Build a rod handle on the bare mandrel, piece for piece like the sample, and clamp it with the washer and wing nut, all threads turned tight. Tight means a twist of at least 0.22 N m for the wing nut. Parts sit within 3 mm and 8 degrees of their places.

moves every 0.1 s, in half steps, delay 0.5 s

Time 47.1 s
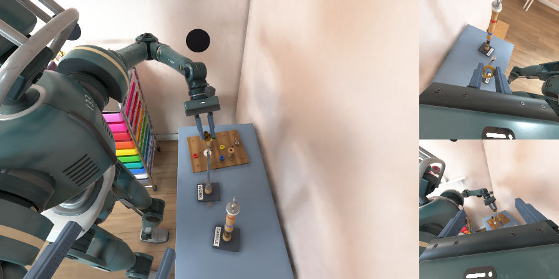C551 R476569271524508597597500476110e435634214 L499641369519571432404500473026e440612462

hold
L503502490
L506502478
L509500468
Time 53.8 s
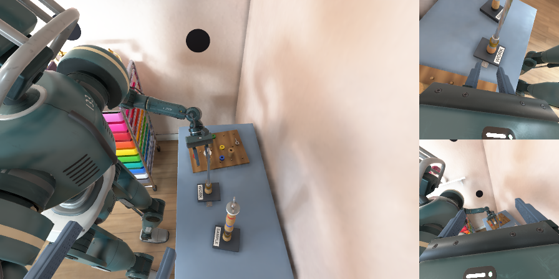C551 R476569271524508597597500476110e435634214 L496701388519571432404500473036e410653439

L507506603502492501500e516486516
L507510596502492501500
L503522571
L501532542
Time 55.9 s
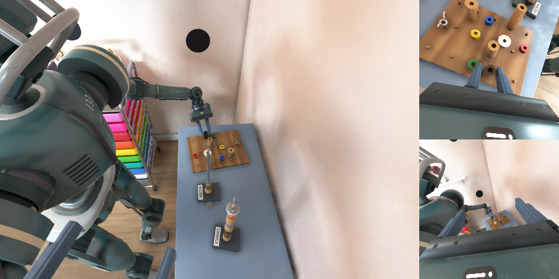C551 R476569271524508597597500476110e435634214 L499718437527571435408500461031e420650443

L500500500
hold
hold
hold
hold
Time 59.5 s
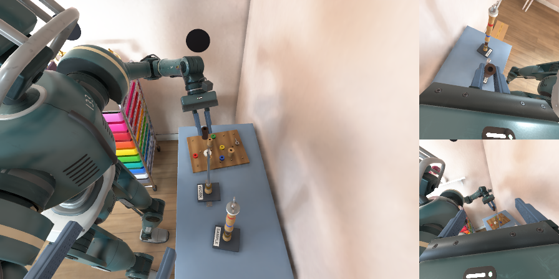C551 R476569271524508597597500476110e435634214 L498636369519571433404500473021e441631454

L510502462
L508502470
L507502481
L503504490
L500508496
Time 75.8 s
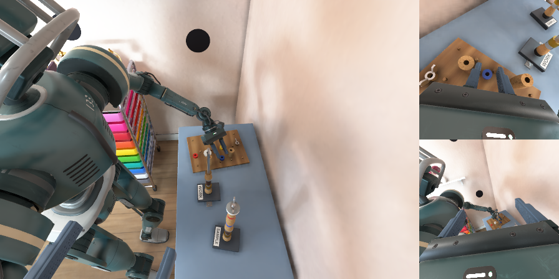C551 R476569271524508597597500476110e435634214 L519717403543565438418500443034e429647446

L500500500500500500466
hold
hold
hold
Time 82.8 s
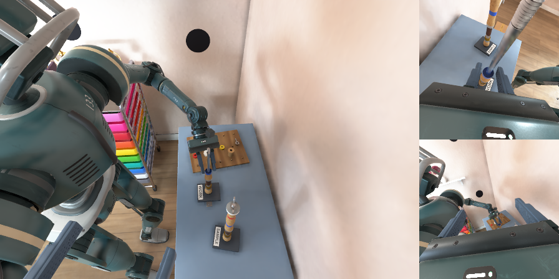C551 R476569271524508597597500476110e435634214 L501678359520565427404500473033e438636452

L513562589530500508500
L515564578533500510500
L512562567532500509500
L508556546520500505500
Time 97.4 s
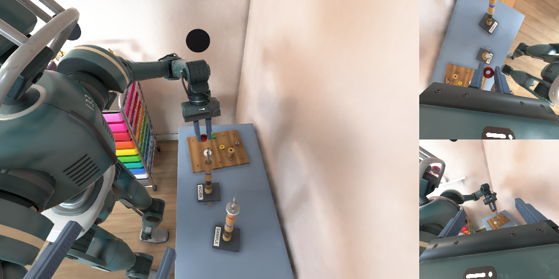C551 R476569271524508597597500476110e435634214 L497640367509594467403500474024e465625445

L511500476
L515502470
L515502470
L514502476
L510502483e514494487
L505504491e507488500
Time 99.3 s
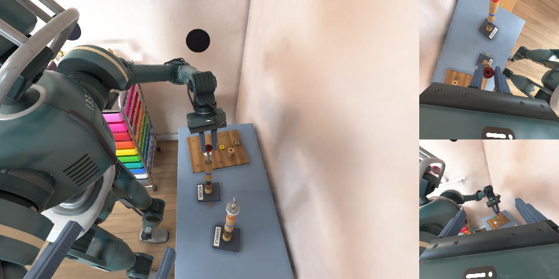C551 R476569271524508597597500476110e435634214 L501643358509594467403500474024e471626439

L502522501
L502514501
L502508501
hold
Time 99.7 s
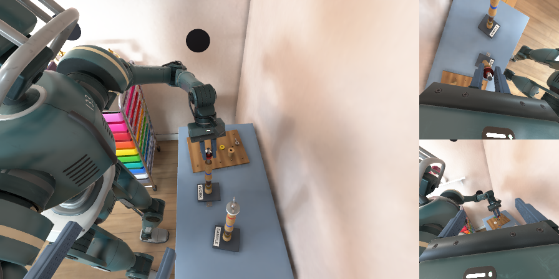C551 R476569271524508597597500476110e435634214 L501656358509594467403500474023e467630441

hold
L502500501503500499510
hold
L502500501500500500500
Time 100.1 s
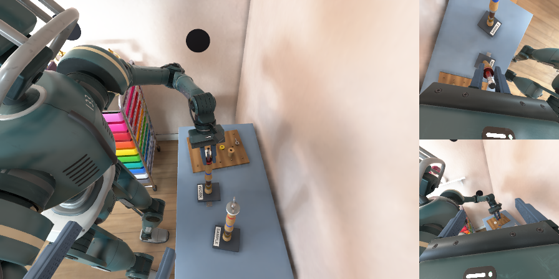C551 R476569271524508597597500476110e435634214 L501662358509594466403500474023e464632441

hold
hold
hold
L494486522
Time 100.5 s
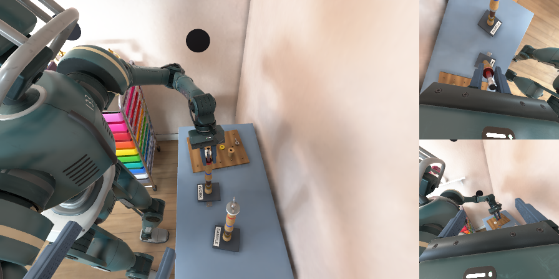C551 R476569271524508597597500476110e435634214 L501662358509594467403500474029e465632441

L488474549
L496484571
L510506582500498500508
L528536576
L542562563498500499500
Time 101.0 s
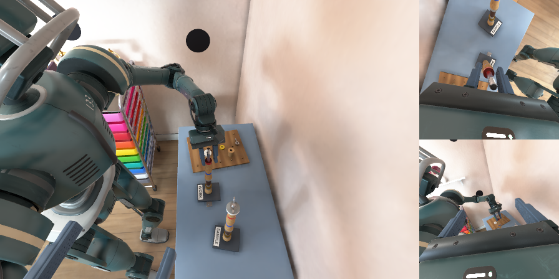C551 R476569271524508597597500476110e435634214 L501662359509594467403500474033e464631443

L548576560498500499500
L548578560
L547576559500498500500
L547574559498498499500
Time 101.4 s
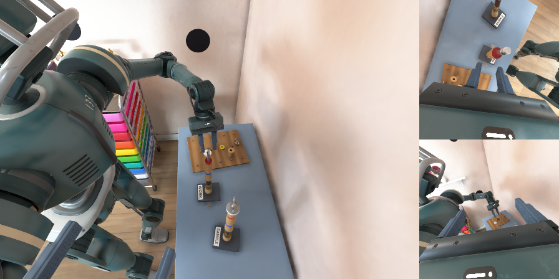C551 R476569271524508597597500476110e435634214 L502661375509594467404500473041e453623454

L547574559
L547576559
L544578556500498500500
L540576551
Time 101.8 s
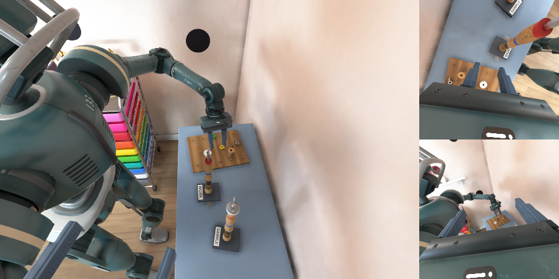C551 R476569271524508597597500476110e435634214 L513677388510593466404500473041e450624455

L529568538
L516554521
L507532508
L502516501
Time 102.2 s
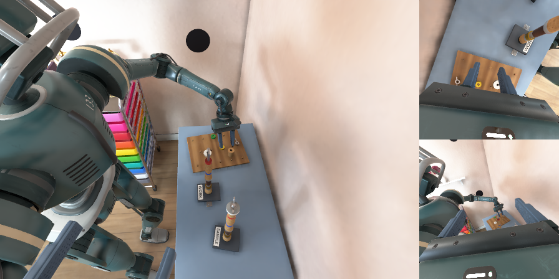C551 R476569271524508597597500476110e435634214 L522692399510593465404500472041e451628452

hold
hold
hold
L499522502
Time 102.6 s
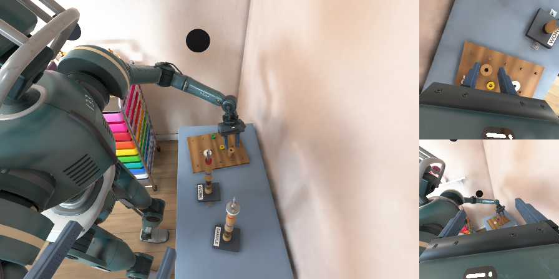C551 R476569271524508597597500476110e435634214 L529706408510593464404499471041e454634447

L499544502
L498548499
L500540500
L500526500
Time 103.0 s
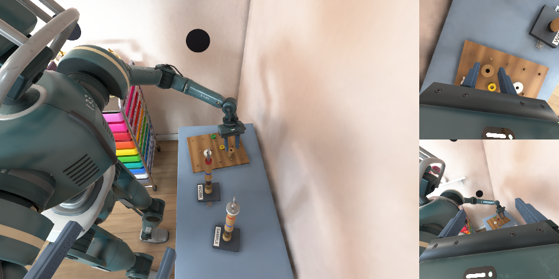C551 R476569271524508597597500476110e435634214 L529709408510593465404500471041e454635446

L500512500
hold
hold
L501500498500500500460
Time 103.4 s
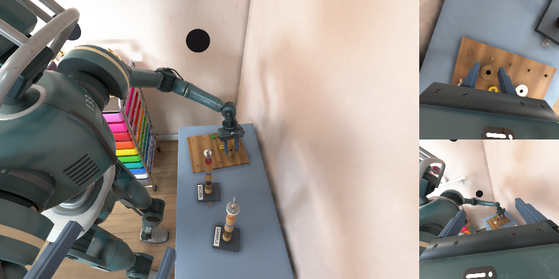C551 R476569271524508597597500476110e435634214 L529717408510593465404500471041e455639442

hold
hold
hold
L500498500
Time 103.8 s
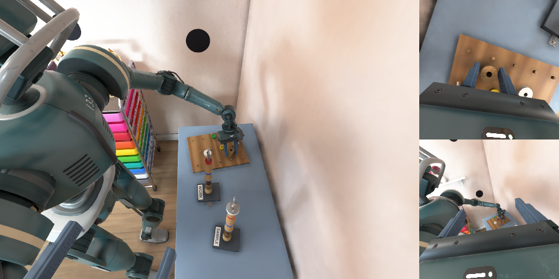C551 R476569271524508597597500476110e435634214 L529720408510593465404500471041e455640442

hold
hold
hold
L500472500
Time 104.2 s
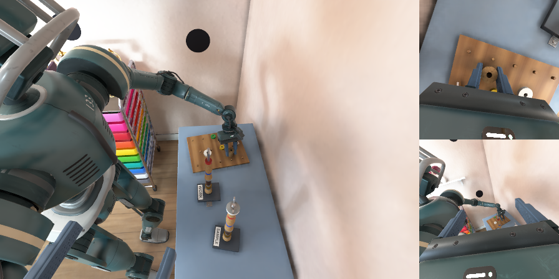C551 R476569271524508597597500476110e435634214 L529720408510593465404500471030e455640442

L499442497
L491418488
L481406473498500499500
L470406460
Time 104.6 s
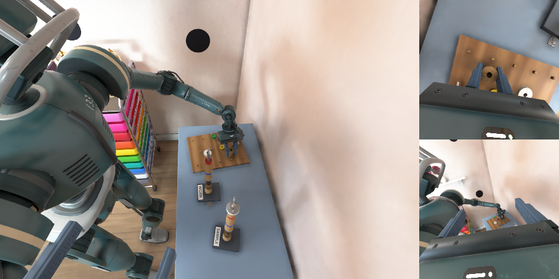C551 R476569271524508597597500476110e435634214 L529719408511593465404500471030e455640442

L462410450
L461412447
L461412447499502502500
L461412447
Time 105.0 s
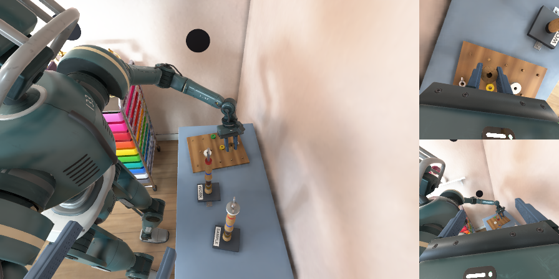C551 R476569271524508597597500476110e435634214 L528706406511593465404500471030e454635447

L461412447
L462414446
L462414446497502501500
L461412447
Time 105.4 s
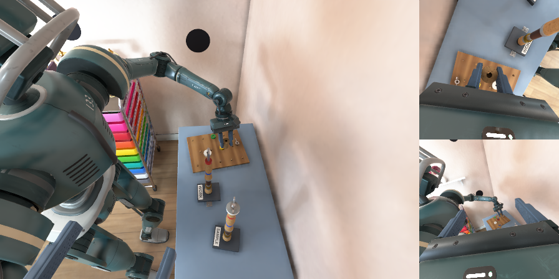C551 R476569271524508597597500476110e435634214 L519685395511593465404501471030e450626454

L461414447
L459414446
L463416448500502500500
L472436461
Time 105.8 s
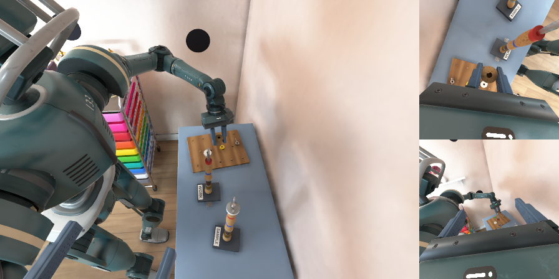C551 R476569271524508597597500476110e435634214 L509664382511593464404500472030e451620456

L481458473
L488476484
L493486492
hold
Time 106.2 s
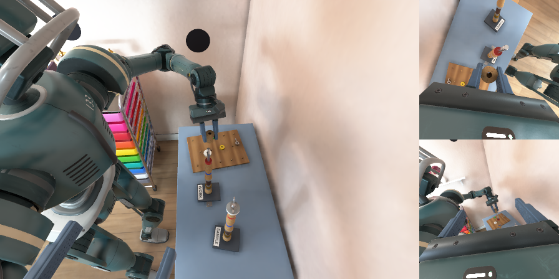C551 R476569271524508597597500476110e435634214 L501647372511593464404500473030e456620453

hold
L500500500
hold
hold
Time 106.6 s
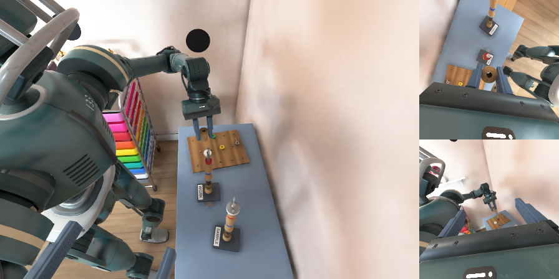C551 R476569271524508597597500476110e435634214 L497638367510593464404500473030e464619449

L506500490
L511500476
L515502470
L515502470
L512502475
L508502482
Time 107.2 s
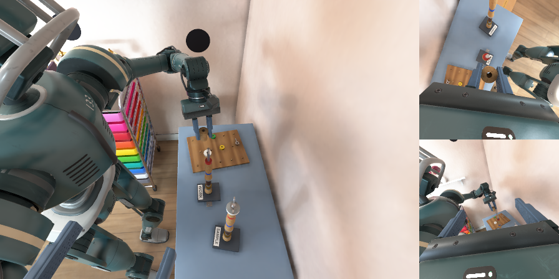C551 R476569271524508597597500476110e435634214 L497638366510593464404500473030e465619448

L505506491
L502510497
L500514500
L500514500
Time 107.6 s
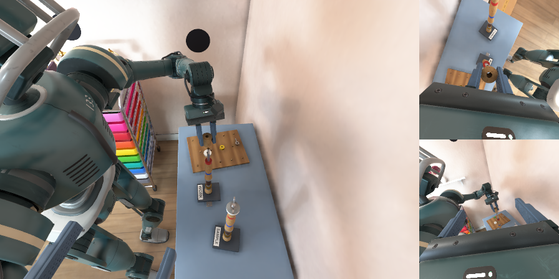C551 R476569271524508597597500476110e435634214 L500638360510593464404500473030e470621443

L500510500
hold
L500502500
hold
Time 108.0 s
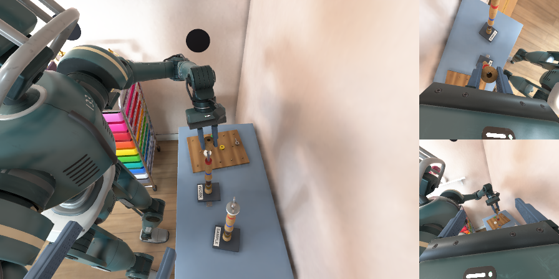C551 R476569271524508597597500476110e435634214 L501640358510593464404500473030e472623441

L500504500
L500518500
L501538498
L500554500
L500560500
L500548500
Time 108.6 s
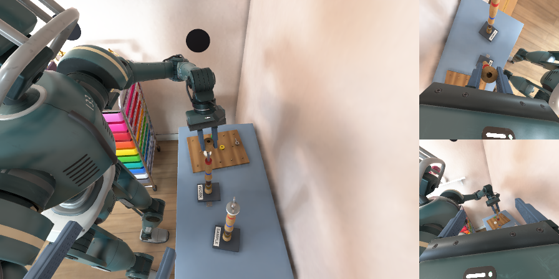C551 R476569271524508597597500476110e435634214 L501641359510593464404500473030e471623441

L500528500
L502518501
L502514501
hold
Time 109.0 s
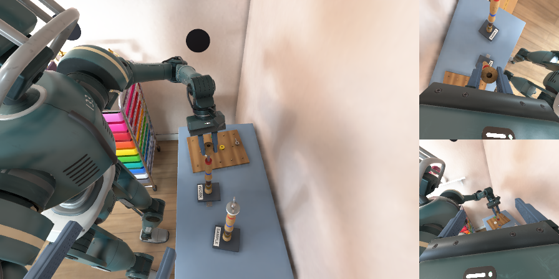C551 R476569271524508597597500476110e435634214 L501649358510593464404500473030e468626442

hold
hold
L500500500500500500510
hold
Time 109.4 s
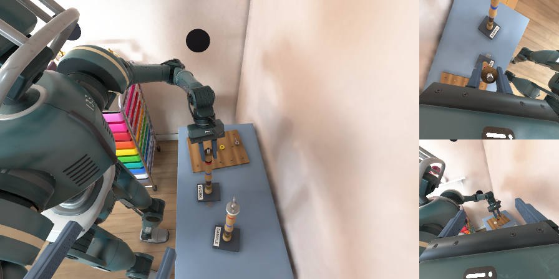C551 R476569271524508597597500476110e435634214 L501656358510593464404500473030e465628443

hold
hold
hold
hold
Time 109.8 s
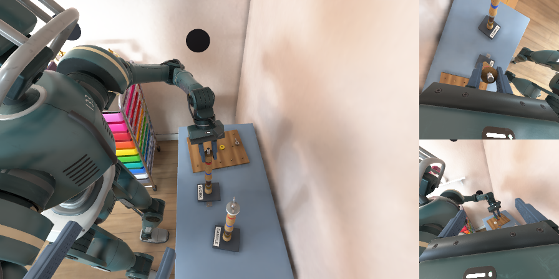C551 R476569271524508597597500476110e435634214 L501657358510593464404500473030e465629443

L494486522
L488476549
L487488571
L487510583502502501507
L493544579
L500574567
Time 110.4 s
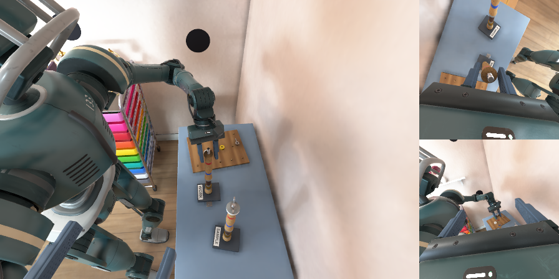C551 R476569271524508597597500476110e435634214 L501656360510593464404500473040e464627445

L504586565502500501500
L504586565
L502588564503502499500
L501588563
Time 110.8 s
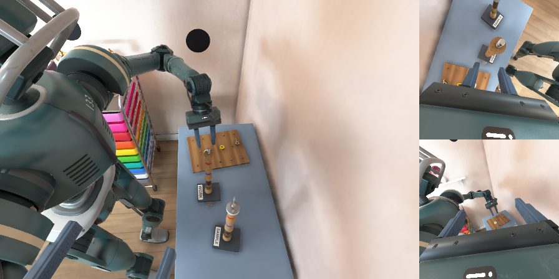C551 R476569271524508597597500476110e435634214 L498657375510593464403500474046e454620454

L502586564
L503586562502500501500
L503588559
L501588554502502501500
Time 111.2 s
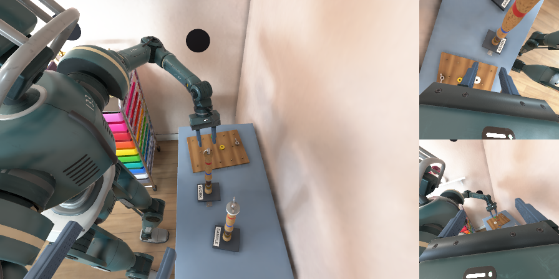C551 R476569271524508597597500476110e435634214 L499675389509593465403500474047e443614461

L501574538
L500556521503500499500
L499534509
L501514503
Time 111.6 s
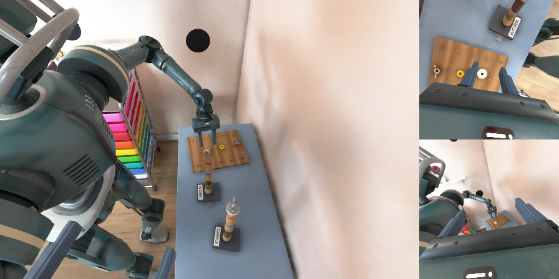C551 R476569271524508597597500476110e435634214 L500695403509594466403500475047e439614462

L500504500
hold
hold
hold
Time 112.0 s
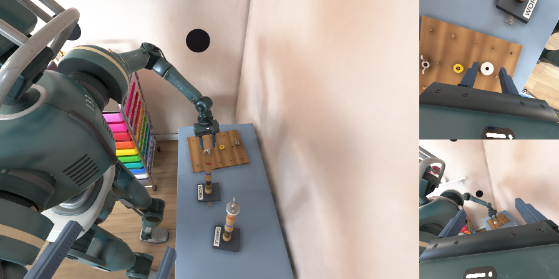C551 R476569271524508597597500476110e435634214 L501710410508594467403500476047e439621460

L501522498
L499544497
L499548497
L500540500
L497524501
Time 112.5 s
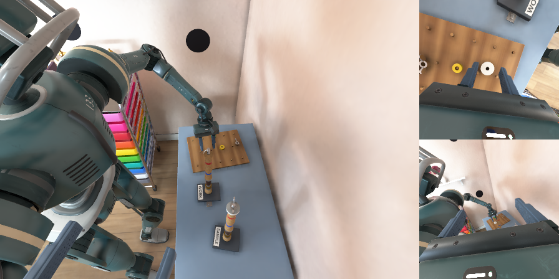C551 R476569271524508597597500476110e435634214 L501711410508594467403500476047e439622459

L500510500
L500504500
hold
L500500500500500500460
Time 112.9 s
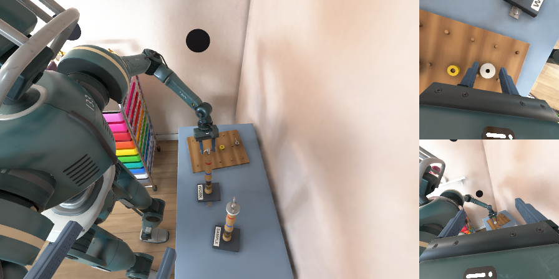C551 R476569271524508597597500476110e435634214 L501718410508594467403500475047e440627457

L500500500500500500460
L500500500500500500460
L500500500500500500490
L500500500500500500490
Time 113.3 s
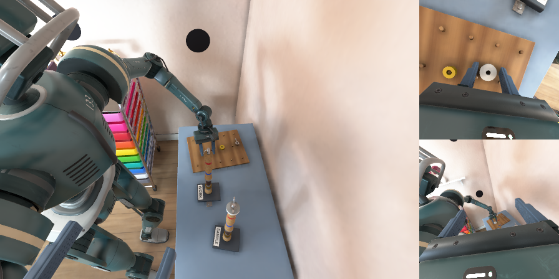C551 R476569271524508597597500476110e435634214 L501722410509594467403500475047e440629456

L500500500500500500490
hold
hold
hold
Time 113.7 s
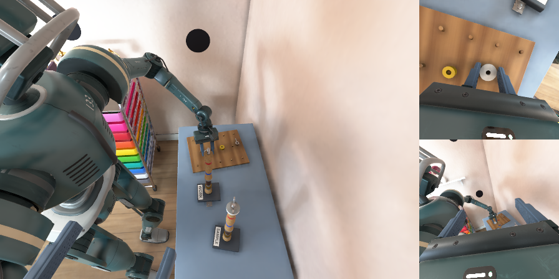C551 R476569271524508597597500476110e435634214 L501722410509594467403500476037e440629456

hold
L500472500
L501444498
L503422488
L499410474
L498406460
L497408450
L497412445499498502500
L497412445
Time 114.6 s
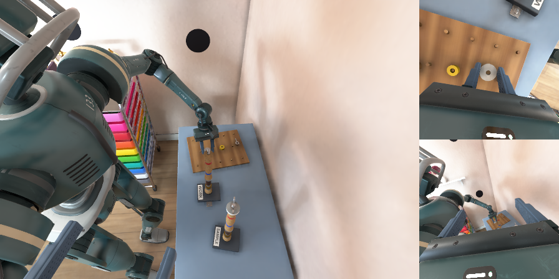C551 R476569271524508597597500476110e435634214 L501714409509594467403500475037e439622459

L497414445
L498414443498500499500
L496414442
L495412444
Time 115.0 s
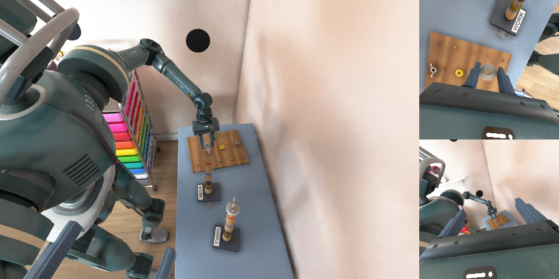C551 R476569271524508597597500476110e435634214 L500695401509594467403500476037e439616461

L495412444499498502500
L497412445
L498412443
L497418445
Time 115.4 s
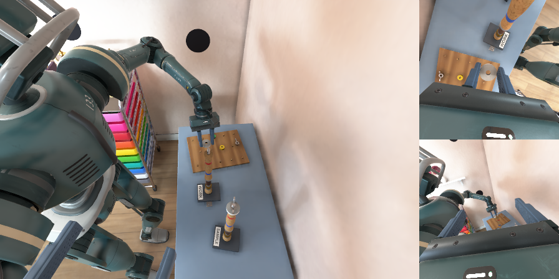C551 R476569271524508597597500476110e435634214 L499673387509594467403500475037e444615460

L498438460
L497458473
L497476485
L501486491
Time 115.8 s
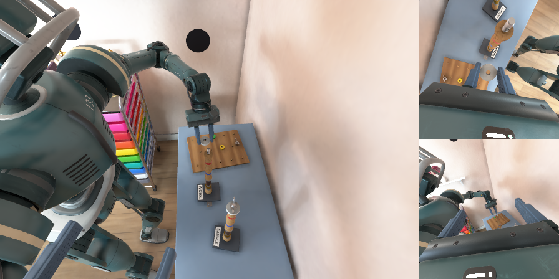C551 R476569271524508597597500476110e435634214 L497654375509594467404500474037e455620454

L500494496
hold
hold
hold
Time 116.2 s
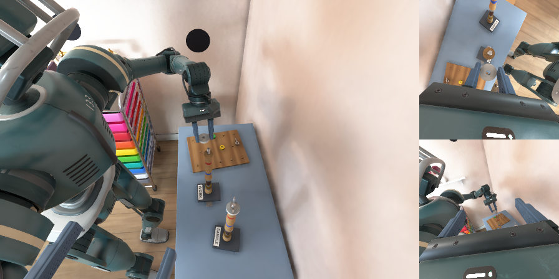C551 R476569271524508597597500476110e435634214 L497641368509594467403500474037e464620448

hold
L506500490
L511500476
L515502470
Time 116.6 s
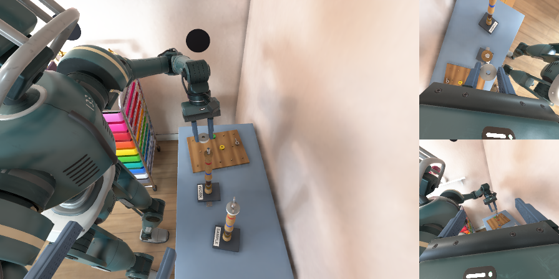C551 R476569271524508597597500476110e435634214 L497640367509594467403500474037e465620447

L518502469
L514502476
L508504482
L503506490
L502508497
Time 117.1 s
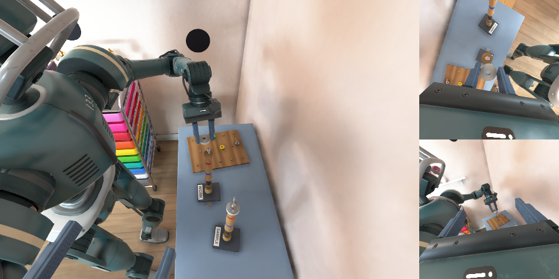C551 R476569271524508597597500476110e435634214 L498640364509594467403500474037e469622443

L500512500
L500516500
hold
hold
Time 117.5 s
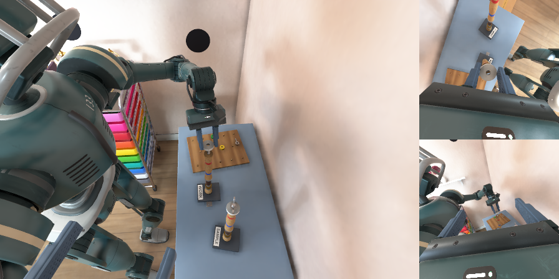C551 R476569271524508597597500476110e435634214 L501641359509594467403500474037e472624439

L500500500
hold
L500502500
L500512500
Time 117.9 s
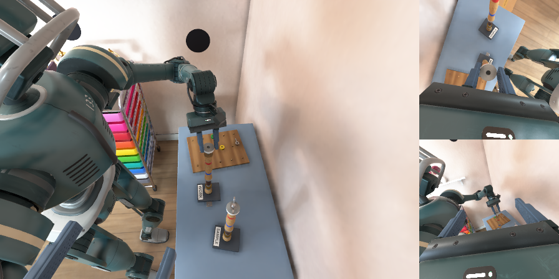C551 R476569271524508597597500476110e435634214 L501644358509594467403500474037e471625440

L500524500
L500522500
L500516500
L500512500
L500512500
hold
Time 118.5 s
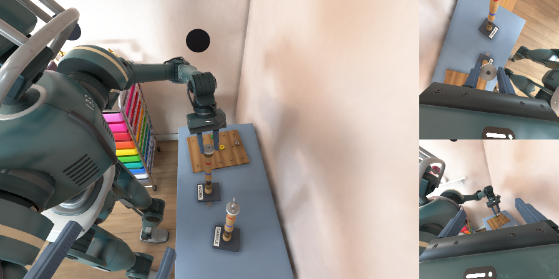C551 R476569271524508597597500476110e435634214 L501645358509594467403500474037e471625440

hold
hold
L500500500500500500510
hold
